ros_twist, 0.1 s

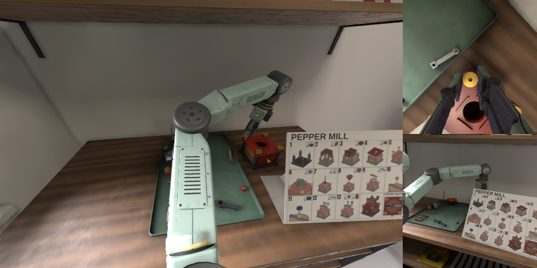R 797 -190 135, 14 20 -97, 83 -56 0, 23. Base. Camera 244 5 495, 82 5 -57, 6 -100 0

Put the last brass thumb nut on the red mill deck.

twist: {linear: {x: 0.007, y: 0.002, z: -0.017}, angular: {x: 0.00, y: 0.00, z: 0.00}}
gripper: {position: 0.018}
cmd_vel: {linear: {x: 0.000, y: 0.000}, angular: {z: 0.00}}
